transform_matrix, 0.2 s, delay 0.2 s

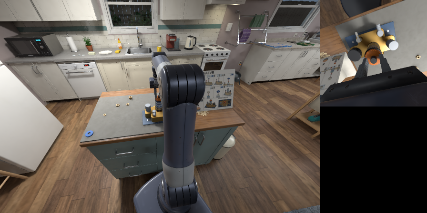R 488 -176 1093, 0 0 -100, 39 92 0, 34. Base. Camera 12 109 1499, 63 -39 -67, -52 -85 0
matrix: -0.922 0.388 0.000 0.488 0.388 0.922 0.003 -0.176 0.001 0.002 -1.000 1.093; gripper: 0.034
base: 0.000 0.000 0.000

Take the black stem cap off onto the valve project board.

matrix: -0.919 0.394 -0.001 0.488 0.394 0.919 0.003 -0.177 0.002 0.002 -1.000 1.094; gripper: 0.000
